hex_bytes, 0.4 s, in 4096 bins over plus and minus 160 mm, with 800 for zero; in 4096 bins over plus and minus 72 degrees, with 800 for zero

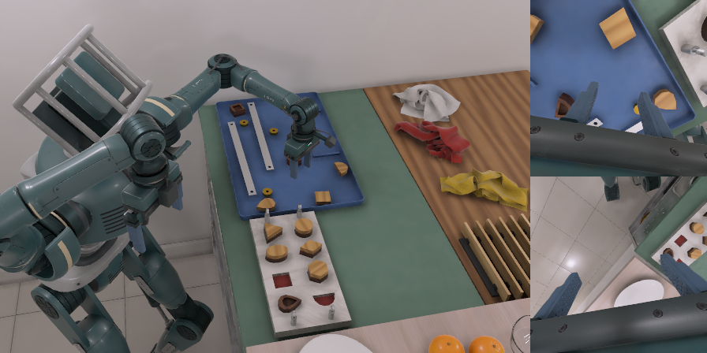R -195 796 728, 0 100 0, 47 0 88, 110. L 110 1133 1258, 0 100 -1, -64 -1 -77, 55. Base. Camera 1239, 0 68 73, 100 0 0

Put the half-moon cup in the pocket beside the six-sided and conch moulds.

80080080080080080000044D47D8C58048058C07F0800800800
